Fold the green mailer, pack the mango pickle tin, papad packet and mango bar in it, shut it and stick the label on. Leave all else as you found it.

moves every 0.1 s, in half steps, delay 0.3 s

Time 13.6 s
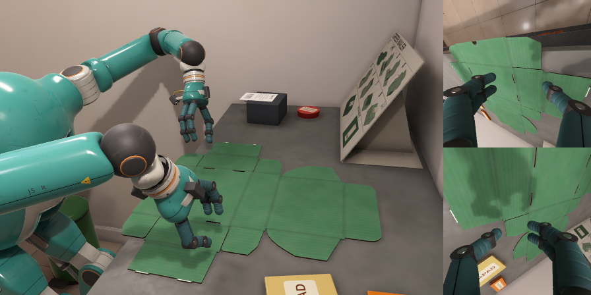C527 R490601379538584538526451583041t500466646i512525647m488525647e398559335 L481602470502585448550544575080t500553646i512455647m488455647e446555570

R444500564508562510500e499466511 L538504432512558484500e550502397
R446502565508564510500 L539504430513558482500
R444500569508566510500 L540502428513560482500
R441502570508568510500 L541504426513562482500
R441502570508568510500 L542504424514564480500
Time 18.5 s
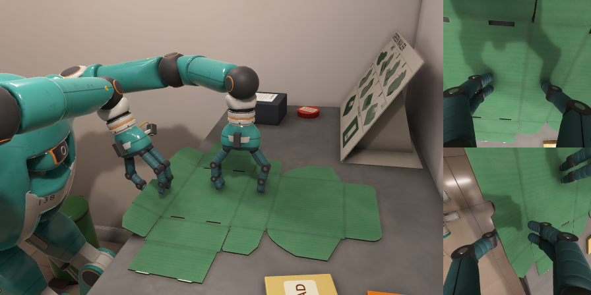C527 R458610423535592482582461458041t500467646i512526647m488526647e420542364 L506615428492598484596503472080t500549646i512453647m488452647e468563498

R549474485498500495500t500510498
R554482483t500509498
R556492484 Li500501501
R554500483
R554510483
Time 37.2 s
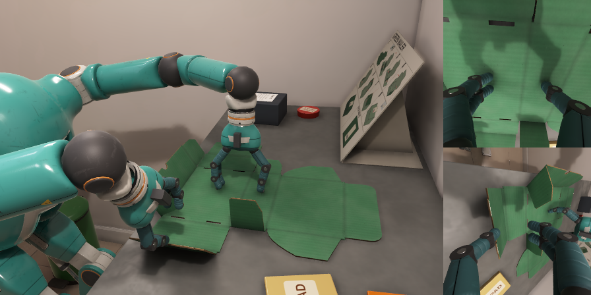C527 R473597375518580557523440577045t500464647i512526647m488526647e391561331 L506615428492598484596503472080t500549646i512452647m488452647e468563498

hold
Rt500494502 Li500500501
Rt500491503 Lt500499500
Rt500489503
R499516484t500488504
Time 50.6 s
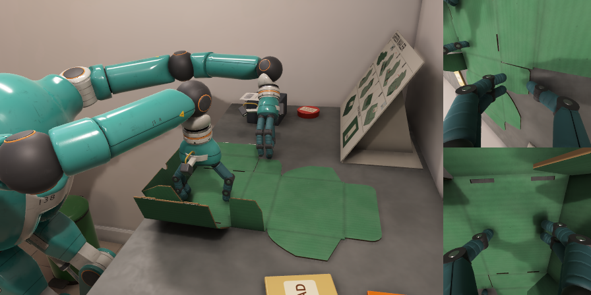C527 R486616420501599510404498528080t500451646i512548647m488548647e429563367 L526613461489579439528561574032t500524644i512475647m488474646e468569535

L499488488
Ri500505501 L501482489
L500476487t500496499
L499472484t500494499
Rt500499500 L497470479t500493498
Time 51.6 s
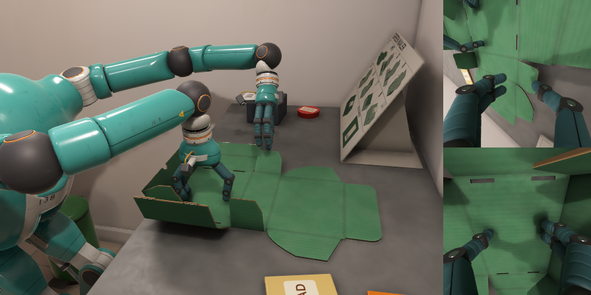C527 R486616420501600510404498528080t500451645i512548646m488548647e429563367 L524602456490579440528560575041t500533646i512475647m488474646e468565532

Rt500499500 L487508443e505498476
L487512452t500505503
L489516457t500510504
L489522457t500513504
Ri500505503 L490530460t500515505
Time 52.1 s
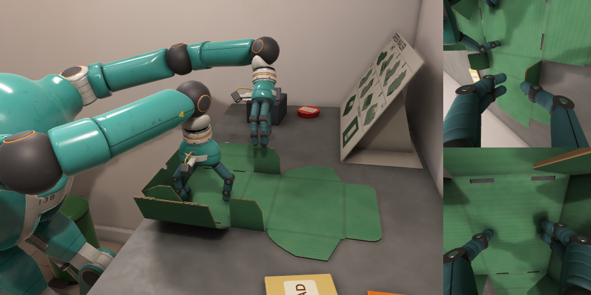C527 R486616420501599510404498528080t500451645i512548646m488548647e429563367 L521597444489579439528561574022t500514642i512475647m488474646e469562525

L491538463t500517505
L493544468t500519505
L494538471
L496542476t500505500e503514488
L498544481t500502500e502512492
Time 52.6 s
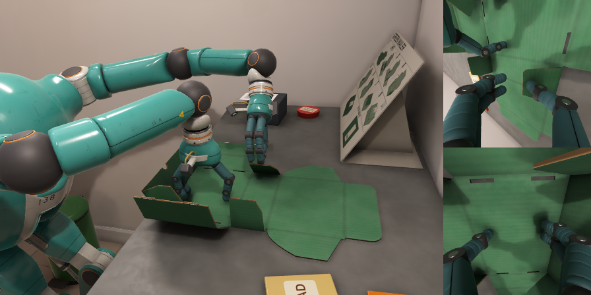C527 R486616420501599510404498528080t500451645i512548646m488548647e429563367 L517603433489579439528561574035t500527646i512475647m488474646e470564520

L499526488t500500499
Ri500506502 L500520491t500501500
L498518490t500501501
hold
L499510493
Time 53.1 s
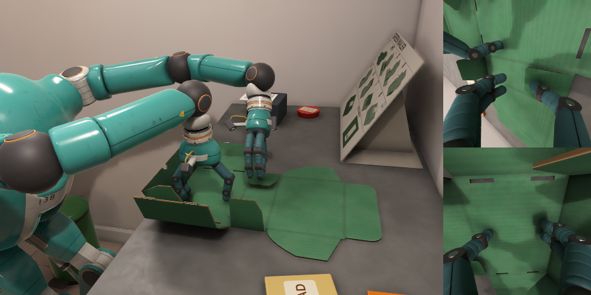C527 R486616420500599510404498528080t500450645i512548647m488548647e429563368 L516609430490579439528561574037t500529645i512475647m488474646e470567518

L501482498t500503502
L503450508
Ri500506502 L511422525
L513420539t500499499
L504432557t500497499
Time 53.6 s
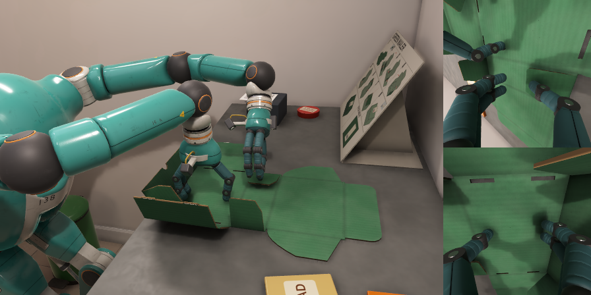C527 R486616420500599510404498528080t500451645i512548647m488548647e429563367 L516607429489579440528561574037t500529646i512475647m488474646e470567517

L492454574501500503500e489470561
L483478589502500505500
Rt500499501 L474496594501500507500
L472506595501502507500
L472508595501502507500
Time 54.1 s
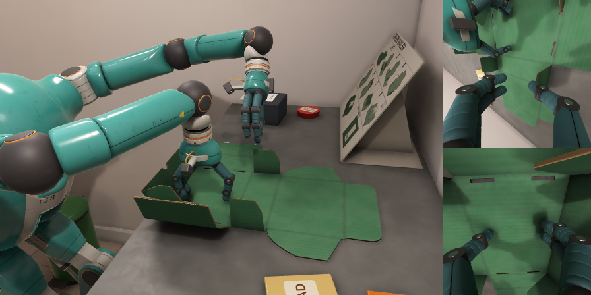C527 R486616420501599510404498528080t500451645i512548647m488548647e429563367 L515589447488579440527561575035t500527646i512475647m488474646e467557531

L472514593501500507500e468500580
Rt500499500 L477524593502500505500e466500573
L488540587502502505500e470512559
L498558581502502505500e476520546
L507572570e478522538
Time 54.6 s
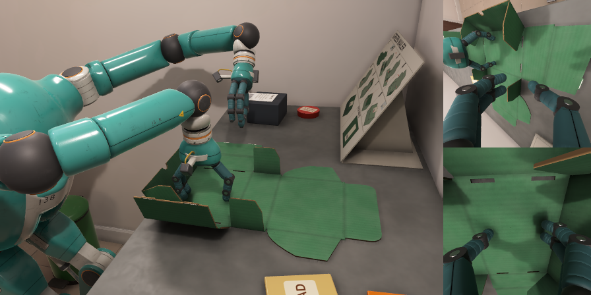C527 R487616420501599510404498528080t500451646i512548647m488548647e429563367 L507591471484579440524562575035t500527646i512475647m488474646e461558550

L512574556
L511548534
L507518510
hold
Rt500499499i500506501
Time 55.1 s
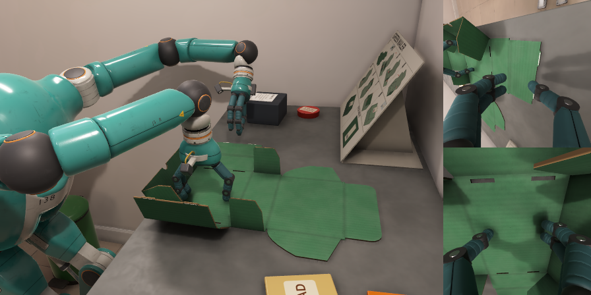C527 R487616420501599510404498528080t500451646i512548647m488548647e429563367 L507607490482579441523562575035t500527646i512475647m488474646e454563563

L503506499
L504520500
L504532500
L503532499
Rt500499501 L502524496
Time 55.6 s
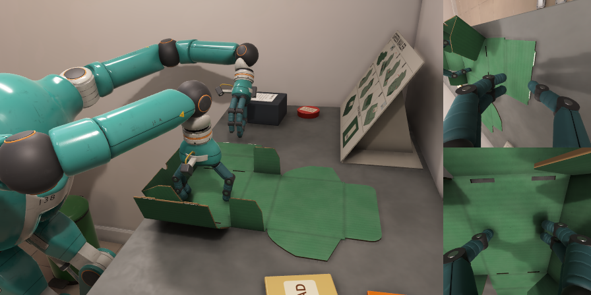C527 R487616420501599510404498528080t500451645i512549646m488548647e429563367 L508608490482579441523562575035t500527646i512475647m488474646e454564563

L498514490
Ri500505503 L496510480
L496508476t500504501
L496508476t500505501
L498502481t500505501
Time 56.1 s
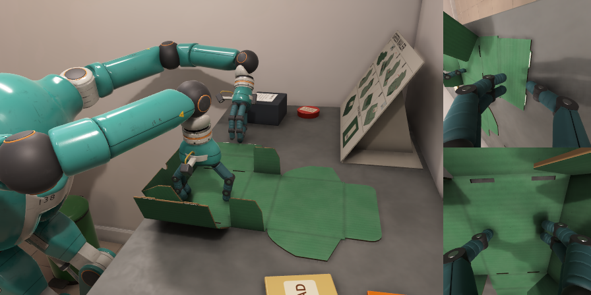C527 R486616420501599510404498528080t500451645i512548646m488548647e429563367 L507613488482579441523561575031t500523645i512475647m488474646e455566563

Ri500506502 L499498484t500504502
L500494487
L499490488
L500486491t500498500
L500482491t500495499
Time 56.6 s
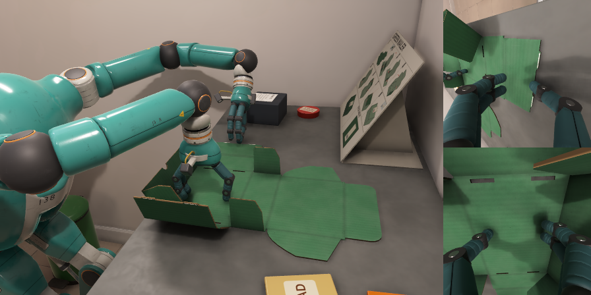C527 R486616420501599510404498528080t500451646i512548646m488548647e429563367 L507611486483579442523561576039t500531646i512475647m488474646e455566562

L499482488t500493499e499488497
L500482487t500491499
L497480483t500490498
L496482480t500488498
L495482478t500487498
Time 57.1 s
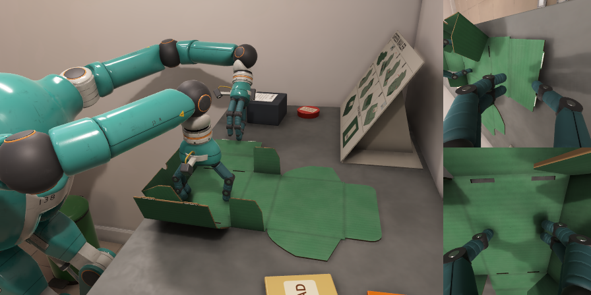C527 R487616420501599510404498528080t500451646i512548646m488548647e429563367 L506608485483579442523561576042t500534647i512475647m488474646e455564561

L495482473t500486497
L494486471t500485497
L493488468t500484497
L492492465t500485497
L493498464t500487498
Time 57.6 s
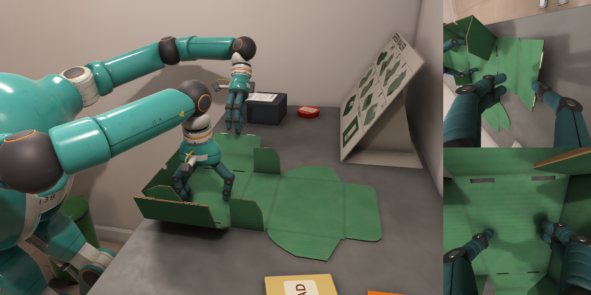C527 R486616420501600510404498528080t500451646i512548646m488548647e429563367 L506602483483580442523560577040t500532646i512475647m488474646e456562560

L495506473
Lt500502502
L501510494t500508503
Lt500511504
Lt500514505
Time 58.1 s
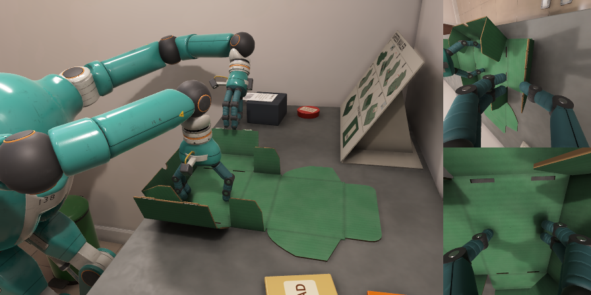C527 R486616420501599510404498528080t500451646i512548646m488548647e429563367 L504598478482579442523561576020t500512641i512475647m488474646e457561558

Lt500516505
Lt500517505
Lt500517505
Lt500517505
Lt500516504
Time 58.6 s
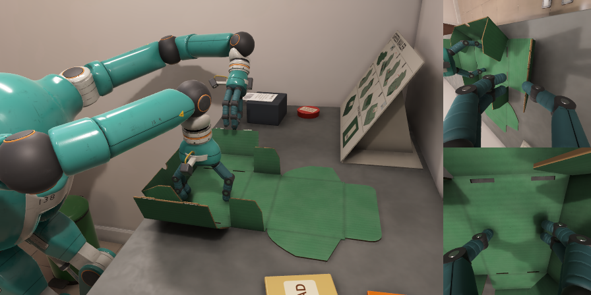C527 R486616420501599510404498528080t500451646i512548646m488548647e429563367 L504598478483579441523561575026t500518643i512475647m488474646e457561558

Lt500514504
Rt500499499 Lt500511503
hold
Lt500499501
Lt500491500
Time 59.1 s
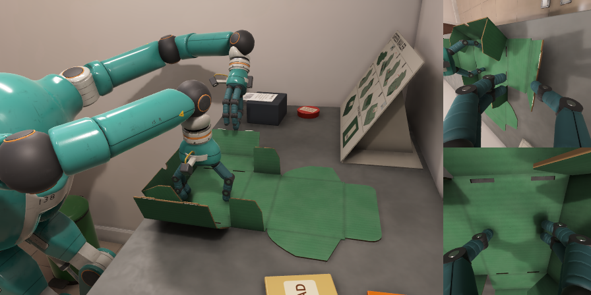C527 R486616420501600510404498528080t500451645i512548646m488548647e429563367 L505597479483580442523560576045t500537647i512475647m488474646e456560559

Lt500485500
Rt500500501 Lt500482499
Lt500479498
Lt500478497
Rt500501501 Lt500480497
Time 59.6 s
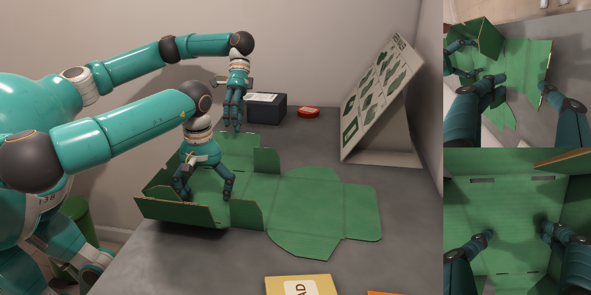C527 R486616420500599510404497528080t500450645i512548646m488548647e429563368 L505598480483581443523559577051t500543648i512475647m488474646e457560558

Lt500487498
Rt500501500
Lt500504502
Ri500506502 Lt500509503
Lt500512504
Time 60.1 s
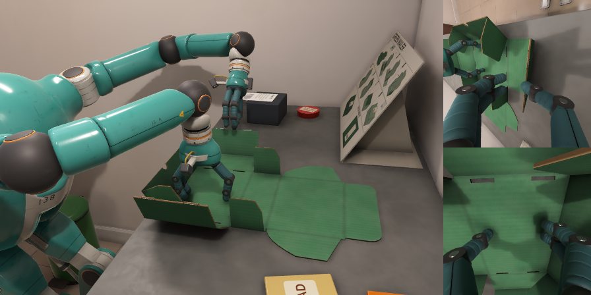C527 R486616420501599510404498528080t500451646i512548646m488548647e429563367 L504598478483580442523561576022t500513642i512475647m488474646e457561558

Lt500515504
Lt500516505
Lt500517505
Lt500517505
Lt500517504
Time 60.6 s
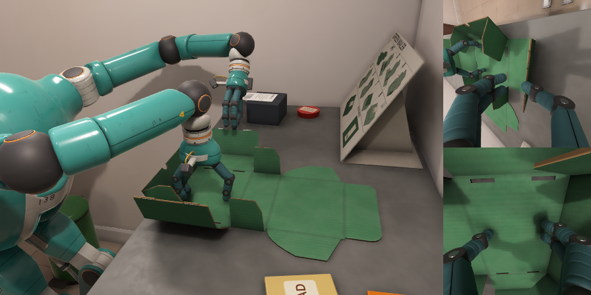C527 R486616420501599510404498528080t500451645i512548646m488548647e429563367 L504598478483579441523561575026t500518643i512475647m488474646e457561559

L505520504t500516504
Rt500501500 L511526529t500514503
L517532545
L519530550t500498500e490506517
L516536542t500491499
